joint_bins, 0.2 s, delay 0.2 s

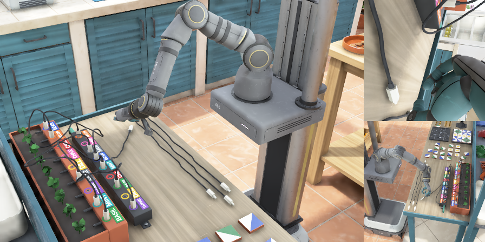R joints 29 53 35 102 -98 76 82, 478 -167 48, -42 -57 -71, 80 -60 0, 10, tips 14 22 90, 15 53 90, 5 37 62. Torso joints 575. Base. Camera 954 982 841, -44 -72 -54, -85 52 0

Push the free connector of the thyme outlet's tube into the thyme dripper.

127 128 128 127 128 128 128 43 128 128 128 128 128 128 128 128 128 128 128 128 128
